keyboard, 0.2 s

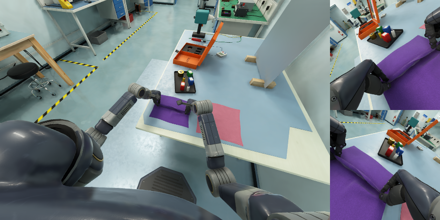R 142 600 415, -17 99 3, 18 0 98, 0, tips 16 34 125, 17 48 124, 6 44 72, -10 40 64, -21 39 57. L -45 599 480, 15 99 -8, -45 0 -89, 0, tips 16 -35 125, 18 -49 125, 6 -44 71, -10 -40 63, -21 -39 57. Base. Camera 615, 0 82 58, 100 0 0

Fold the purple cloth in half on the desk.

R> r12 middle 0 0 -2 ring 0 0 -2 little 0 0 -2 L> r12 thumb 0 -1 0 middle 0 0 -1 ring 0 0 -1 little 0 -1 -2
